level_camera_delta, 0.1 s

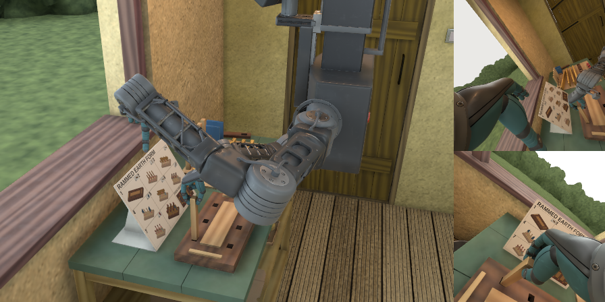R -111 904 1361, 0 100 0, -95 0 31, 14, tips 15 32 124, 24 61 125, 6 61 125, -10 43 56. L -215 526 1111, -6 97 25, 22 26 -94, 96, tips 15 12 123, 21 -106 124, 4 -106 125, -13 -107 122. Base. Camera 1104, 0 46 89, 100 0 0

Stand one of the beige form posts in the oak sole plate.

R500513500500500500486t502521493i498489496m500490496r500500500 L500500500
